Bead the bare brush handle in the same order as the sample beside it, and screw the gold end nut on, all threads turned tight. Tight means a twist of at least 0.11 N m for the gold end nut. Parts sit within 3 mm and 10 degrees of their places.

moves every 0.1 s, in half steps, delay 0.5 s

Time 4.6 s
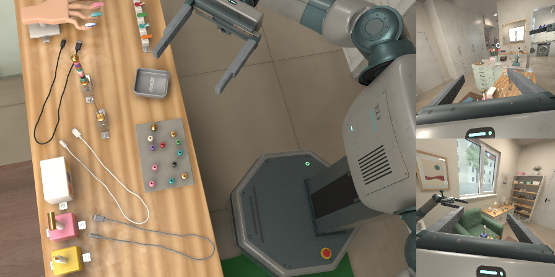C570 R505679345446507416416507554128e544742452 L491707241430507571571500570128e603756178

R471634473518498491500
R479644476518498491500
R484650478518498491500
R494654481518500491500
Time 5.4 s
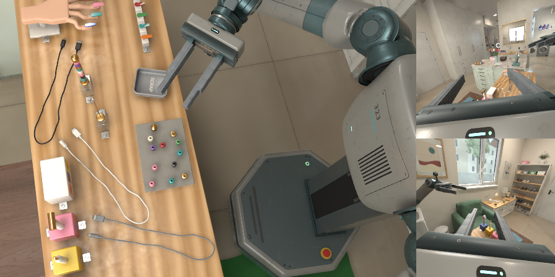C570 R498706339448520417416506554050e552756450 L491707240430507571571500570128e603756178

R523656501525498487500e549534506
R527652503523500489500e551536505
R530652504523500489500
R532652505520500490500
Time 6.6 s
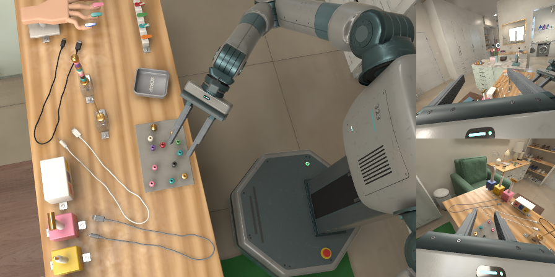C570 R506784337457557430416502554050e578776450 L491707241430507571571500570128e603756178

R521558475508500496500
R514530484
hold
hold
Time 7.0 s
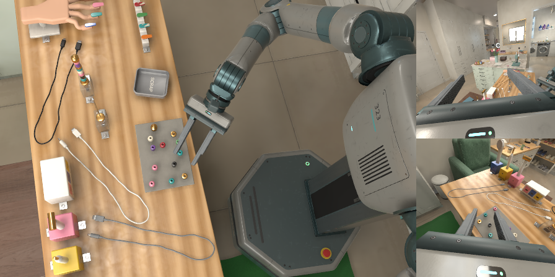C570 R510801335460566436416501554050e582782446 L491707240430507571571500570128e602756178

hold
hold
hold
hold
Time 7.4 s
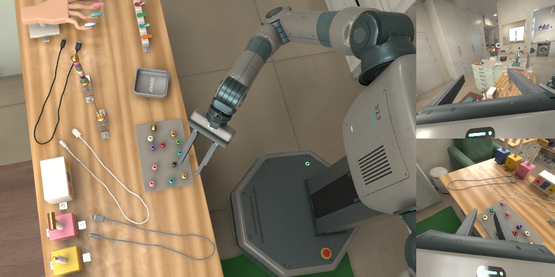C570 R513810331461569439416500554050e583785442 L491707240430507571571500570128e603756178

hold
R503496503
hold
hold
R502498501
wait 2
R499508497500500500477
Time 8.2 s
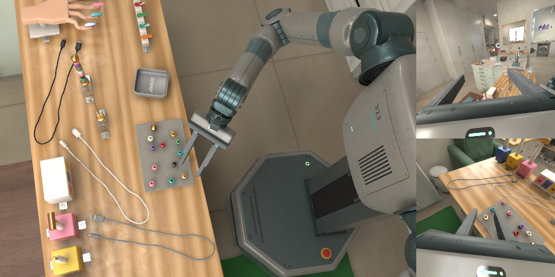C570 R513810331461569439416500554050e583785442 L491707240430507571571500570128e603756178

R494520494
R486540487
R480554483
R482556485
R487550489
R494538494
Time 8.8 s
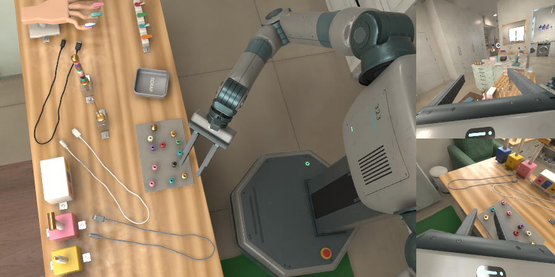C570 R513811331462569439416500554031e583785442 L491707240430507571571500570128e603756178

R499530497
R501520503
R501510503
R501502503
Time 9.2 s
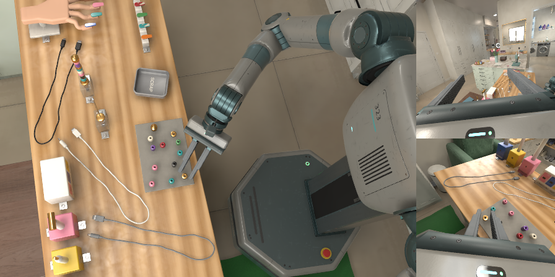C570 R509820329462569439415500553027e584788438 L491707240430507571571500570128e602756178

R501498503500500500473
hold
hold
hold
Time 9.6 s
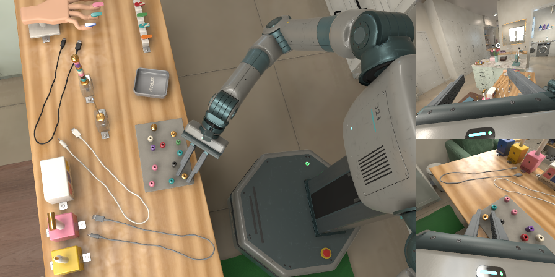C570 R509824328462569439415500553027e585789437 L491707240430507571571500570128e603756178

hold
hold
R502486501
R499470502499504502500
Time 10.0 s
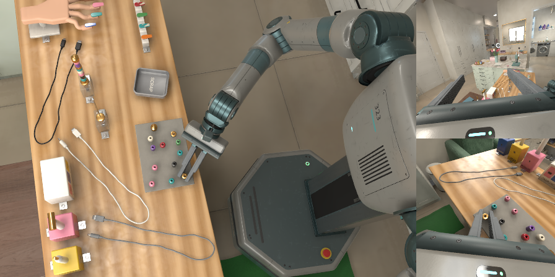C570 R509824328462569439415500553017e585789437 L491707240430507571571500570128e603756178

R497440503499508502500
R494412506500512500500
R481388513500514500500
R465376522500514500500
R445378536500518500500
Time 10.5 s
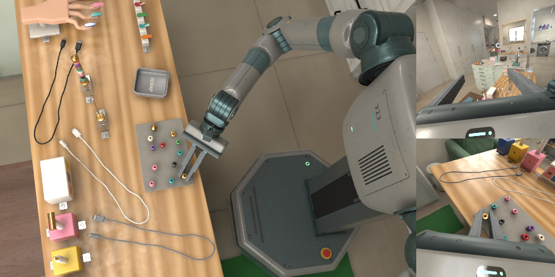C570 R509823328461569439416500554017e585788437 L491707240430507571571500570128e603756178

R426386549500522500500
R411398558500524500500
R403408562500522500500
R398414565500520500500
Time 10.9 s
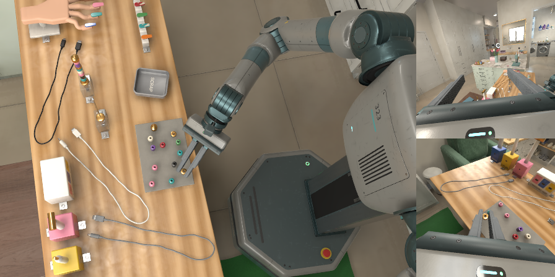C570 R506807330457569442420500560017e580787436 L491707240430507571571500570128e603756178

R397416566499520502500
R397418568499520502500
R397418568499520502500
R394418570499520502500
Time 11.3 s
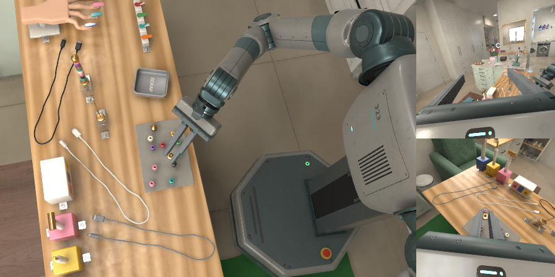C570 R493790338451569447427500569017e569782436 L491707240430507571571500570128e603756178

R394422570500522500500
R389434572502522501500
R386448573502520501500
R389468572501518503500
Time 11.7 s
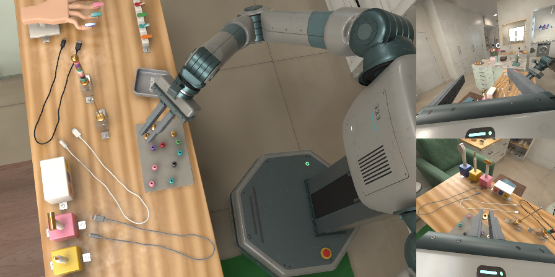C570 R475776350445569454436500577017e559774438 L491707240430507571571500570128e603756178

R397484566499516502500
R421496553499512502500
R445500538499510502500
R470500521
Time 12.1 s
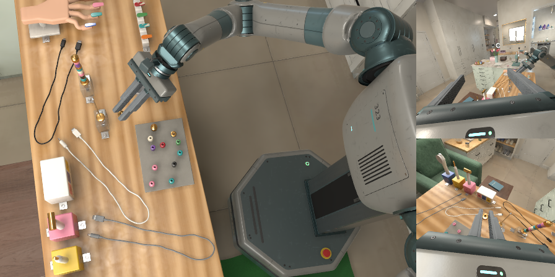C570 R459766360440570460444500583017e550766438 L491707240430507571571500570128e603756178

hold
hold
R502498501500500500500
hold
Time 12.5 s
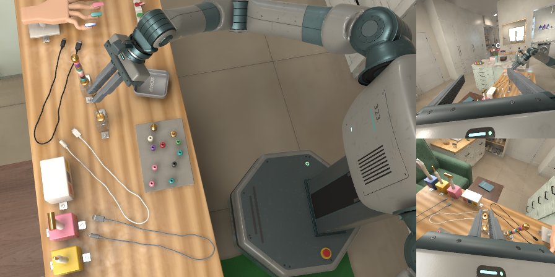C570 R444765369437569464450500587017e545761437 L491707241430507571571500570128e603756178

hold
R501512503
R503524503
R503536505
R503540505
R501538503
R502536501
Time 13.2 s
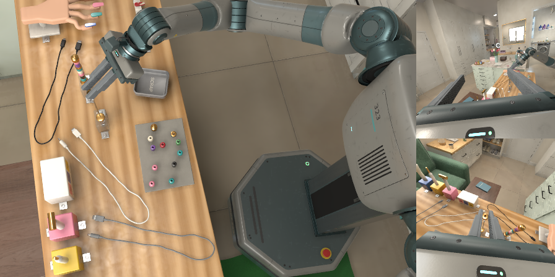C570 R442765371437569465452500587017e545761437 L491707240430507571571500570128e603756178

R502534501
R502536501
R502552501
R502570501
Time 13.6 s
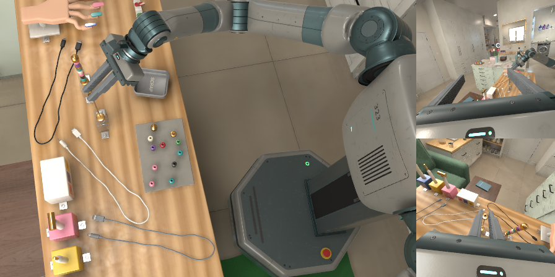C570 R442771371437569465452500587017e548764438 L491707241430507571571500570128e603756178

R501592503
R503606503
R504608501
R504604501
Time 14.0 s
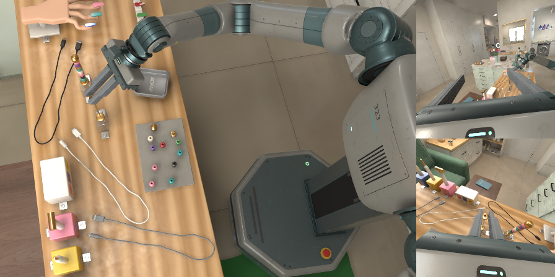C570 R442777371437569465451500587017e550766437 L491707240430507571571500570128e603756178

R502586501
R502566501
R502548501
R502534501500500500510
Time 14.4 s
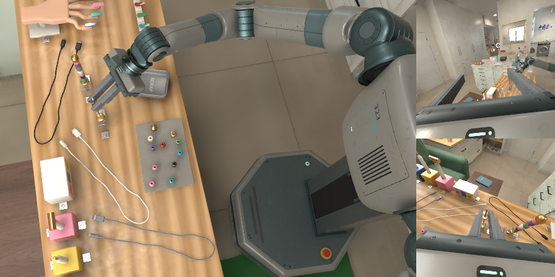C570 R442791371437569465451500587017e555772436 L491707240430507571571500570128e603756178

R504522501
hold
hold
hold
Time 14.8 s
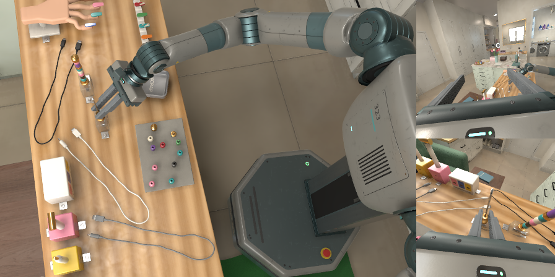C570 R442805371437569465451500587017e559776435 L491707240430507571571500570128e603756178

hold
hold
hold
R511494506
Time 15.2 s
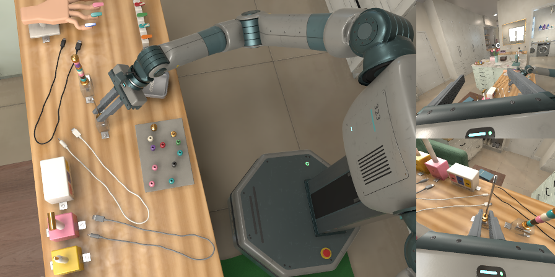C570 R443809371437569465451500587027e560777434 L491707240430507571571500570128e603756178

R521490512
R544482519
R562476521
R567478514500498500500
R562484498500494500500
R561488474500488500500
R568492449500482500500
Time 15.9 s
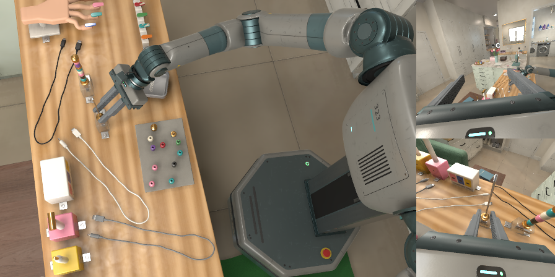C570 R444808372437569465451500587027e561777436 L491707240430507571571500570128e603756178

R582492426500478500500
R593492411498474499500
R603492402498472499500
R606492399497472501500
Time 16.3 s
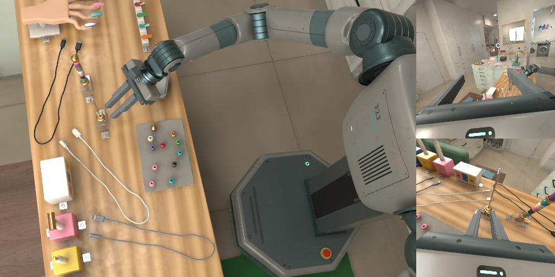C570 R455805373437569463449500586027e568777442 L491707241430507571571500570128e603756178

R606496399497468501500
R606506399497466501500
R604518400497468501500
R600532403500472500500
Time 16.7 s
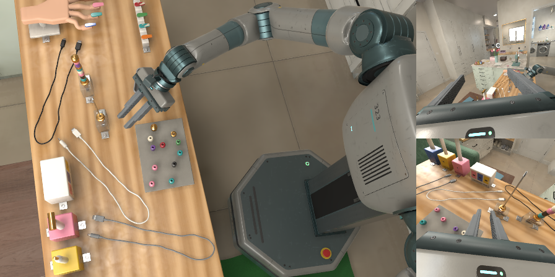C570 R467804362442569457440500580027e571779442 L491707241430507571571500570128e603756178

R593546413500476500500
R580552426500478500500
R560546447498482499500
R542534464498486499500
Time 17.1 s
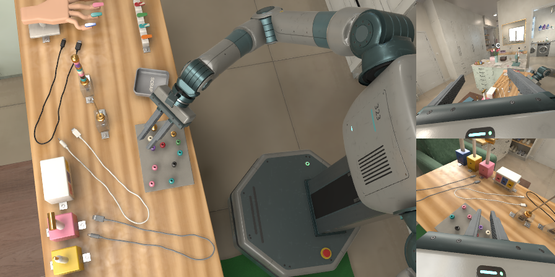C570 R485805343451568446426500567027e574782440 L491707240430507571571500570128e603756178

R524518481
hold
R504502499
hold
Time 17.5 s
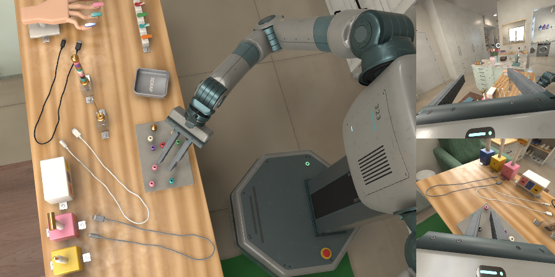C570 R498812330458568440418500558027e578787435 L491707240430507571571500570128e603756178

hold
hold
R497508495
R493520489
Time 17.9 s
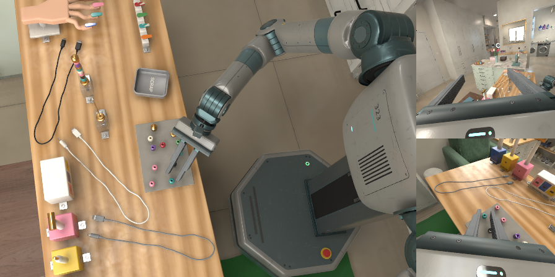C570 R501815327460568438416500555027e579788434 L491707240430507571571500570128e603756178

R489532483
R489538483
R494538487
R498534493
R502522501
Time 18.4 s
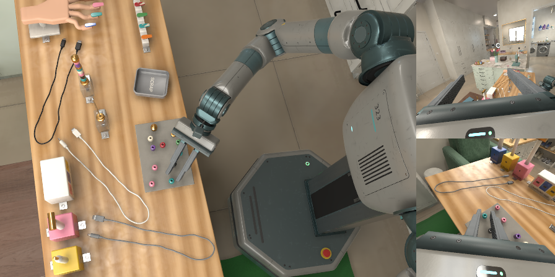C570 R500817326460568438416500555027e579789433 L491707240430507571571500570128e603756178

hold
R501502503
R501500503499500502473
hold
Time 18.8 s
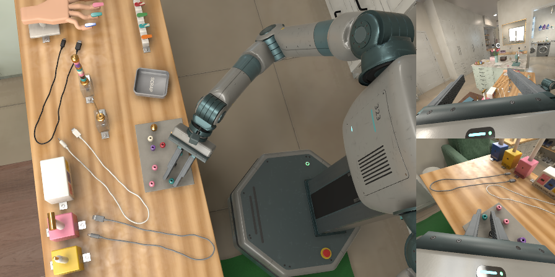C570 R499822324460568438416500555027e579790430 L491707240430507571571500570128e603756178

R502498501
hold
hold
hold
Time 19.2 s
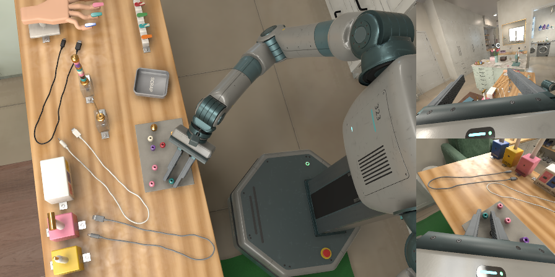C570 R499824324460568438416500555017e580791430 L491707240430507571571500570128e603756178

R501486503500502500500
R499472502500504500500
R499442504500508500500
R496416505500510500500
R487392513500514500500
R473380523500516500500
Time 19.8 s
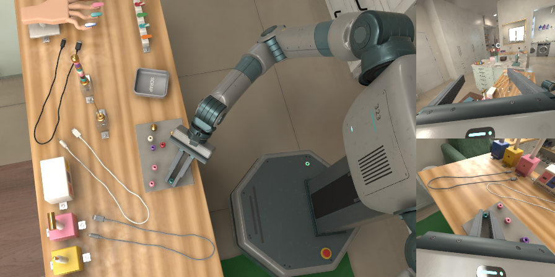C570 R499824324459567438416500555017e580791430 L491707240430507571571500570128e603756178

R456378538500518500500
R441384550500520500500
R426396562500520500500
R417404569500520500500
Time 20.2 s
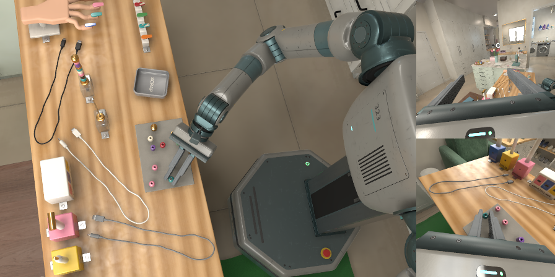C570 R499815324457567440419500558018e578790429 L491707240430507571571500570128e603756178

R414410574500520500500
R411414575500520500500
R411414575500520500500
R411416575500520500500
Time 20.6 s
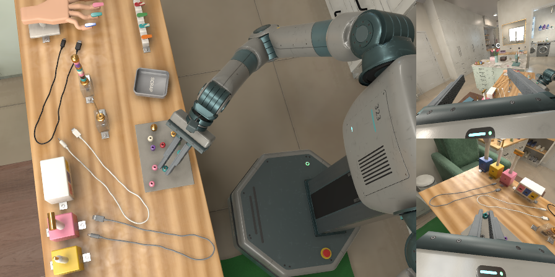C570 R491796330451567445425500566017e569786430 L491707240430507571571500570128e603756178

R411416575499520502500
R408422579499522502500
R403434581499522502500
R400450584500520500500
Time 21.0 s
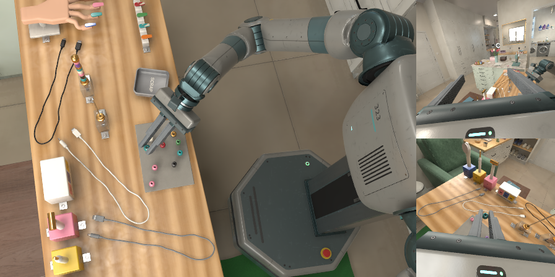C570 R477782342446568450433500574017e559778432 L491707240430507571571500570128e603756178

R402470583502518501500
R410484577502514501500
R433496562501512503500
R454500543499508502500
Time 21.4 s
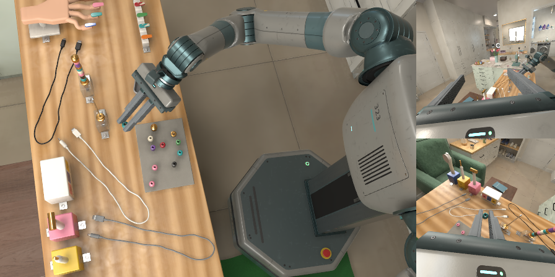C570 R461768356440567457442500582017e551770434 L491707240430507571571500570128e603756178

R475500523
hold
hold
hold
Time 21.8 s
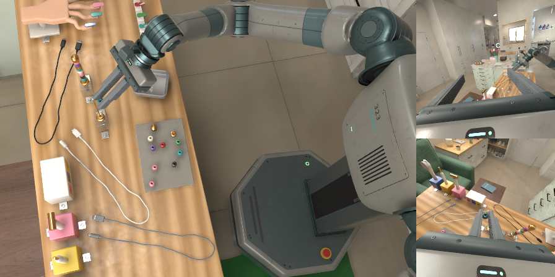C570 R446765368437568463450500586017e546764436 L491707240430507571571500570128e603756178

hold
R504510501
R504524501
R504536501
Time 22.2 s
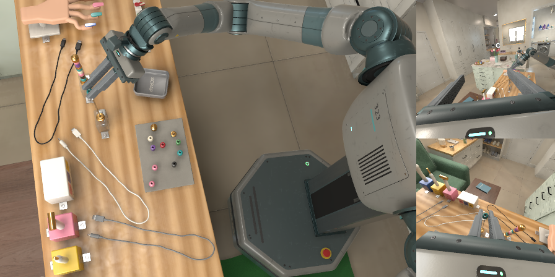C570 R442765371436567464451500587017e546763436 L491707241430507571571500570128e603756178

R503540503
R504538501
R502536501
R502534501
R501534503
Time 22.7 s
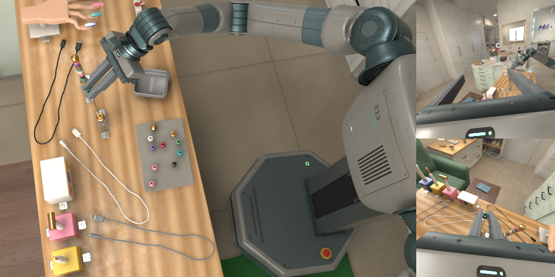C570 R443767371435567464451500587017e547765436 L491707240430507571571500570128e603756178

R501546503
R504564501
R502584501
R504600501
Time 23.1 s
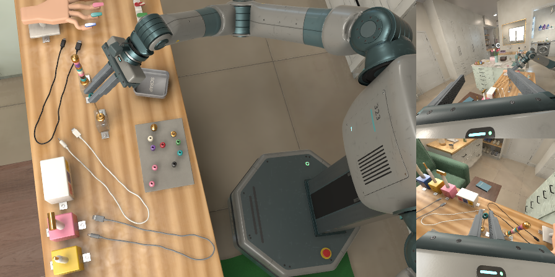C570 R443773371436567464451500587017e550767436 L491707241430507571571500570128e603756178

R501604503
R503600503
R501580503
R504562501
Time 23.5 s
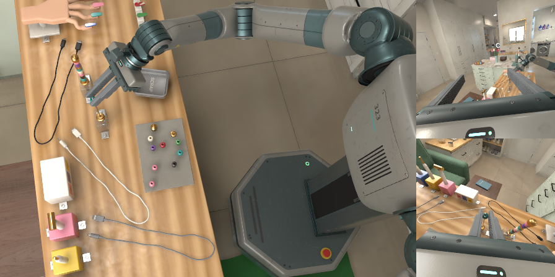C570 R443781371436568464451500587017e553771436 L491707240430507571571500570128e603756178

R502544501
R504534501500500500510
R502520501
hold
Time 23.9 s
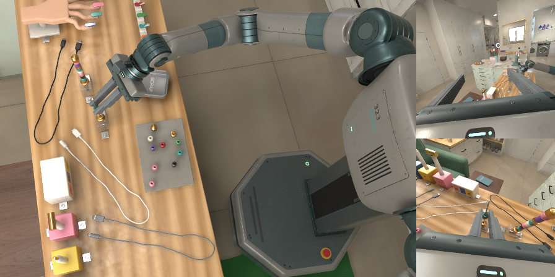C570 R443798371436568464451500587017e559776434 L491707240430507571571500570128e603756178

hold
hold
hold
R513494506
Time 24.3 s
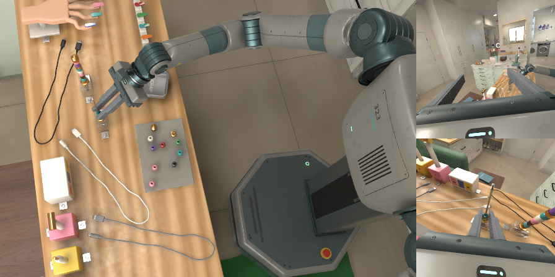C570 R443806371435567464451500587027e561778434 L491707240430507571571500570128e603756178

R525490513
R548482521
R566478522500500500497
R574478512500496500500
R573484495500492500500
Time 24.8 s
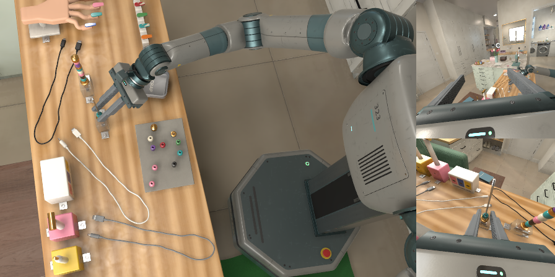C570 R443807371436567464451500587027e561778434 L491707240430507571571500570128e603756178

R580490470500486500500e535510516
R591494449501482498500e535514510
R606498430501478498500e536516506
R616498419501476498500
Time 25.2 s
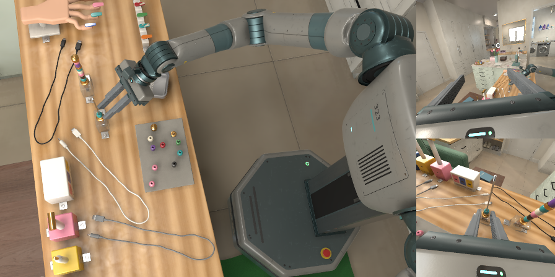C570 R452804374435567464451500587024e567778440 L491707241430507571572500570128e603756178

R622502415500472500500
R622508415500470500500
R621522417500470500500
R616536419501472498500
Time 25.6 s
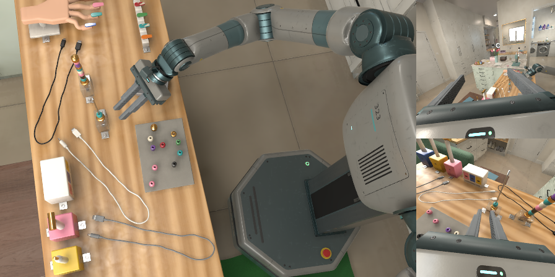C570 R465803367439568459444500583024e573780442 L491707241430507571571500570128e603756178

R607550427499476497500
R593554437499480497500
R571548452498484499500
R549536468500488500500
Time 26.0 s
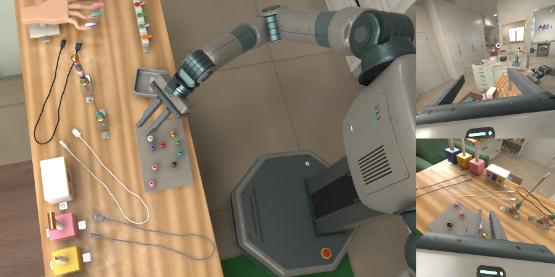C570 R484804353446568451432499573024e580783443 L491707240430507571571500570128e603756178

R527520484
hold
hold
hold
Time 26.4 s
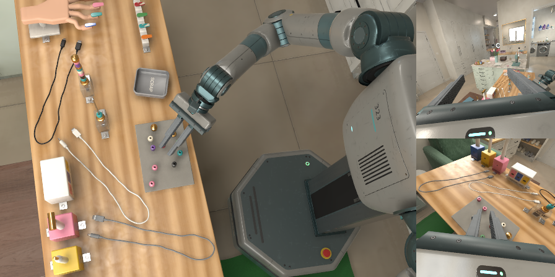C570 R498811343452568445424500565024e587787441 L491707240430507571571500570128e603756178

hold
R497508495
R493520489
R491532484
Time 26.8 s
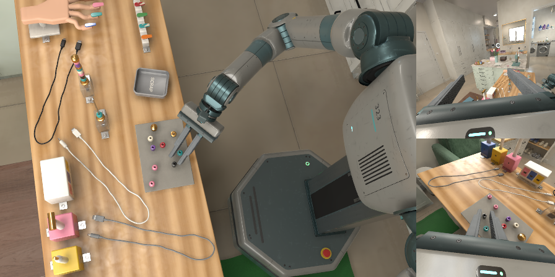C570 R503815340454568443422500562024e588788440 L491707240430507571571500570128e602756178

R490538486
R492538491
R497532497
R500522500500500500500
hold
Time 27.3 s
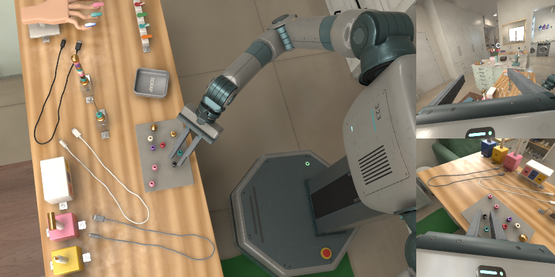C570 R502818339455569443422500562024e588789439 L491707240430507571571500570128e602756178

hold
R502500501500500500476
R502498501
hold
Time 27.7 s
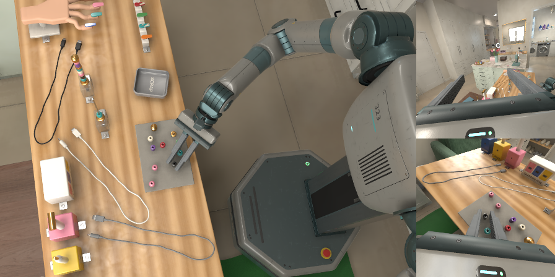C570 R501823337455568443422500562024e589790437 L491707240430507571571500570128e603756178

hold
hold
hold
R499486502500502500500
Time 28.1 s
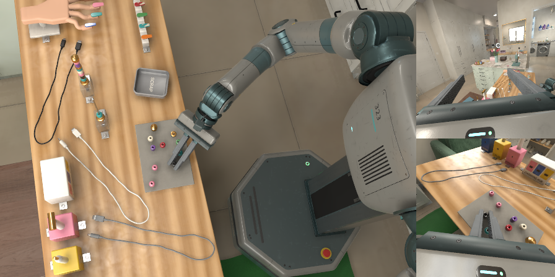C570 R501824337455569443422500562014e589791436 L491707240430507571571500570128e603756178

R499468502500504500500
R497436503500506500500
R494408506500510500500
R481384513500512500500
R468372521500514500500
R445370532500516500500
R428378543500518500500
